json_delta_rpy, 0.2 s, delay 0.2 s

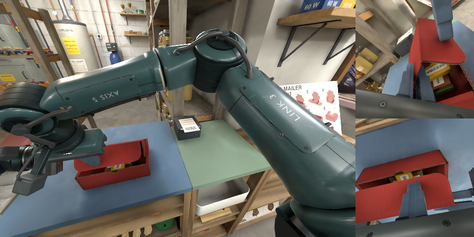R 407 115 131, 33 -3 -94, 11 99 1, 0. L 479 147 118, 9 -98 -20, -61 10 -79, 6. Base. Camera 114 -31 406, 81 -29 -51, -34 -94 0

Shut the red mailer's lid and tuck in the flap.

{"right": {"position": {"x": 4.2, "y": -0.1, "z": -8.7}}, "left": {"position": {"x": -3.3, "y": 0.6, "z": -6.1}, "rotation": {"roll": -0.4, "pitch": -4.8, "yaw": 0.1}, "grip": 0.01}}
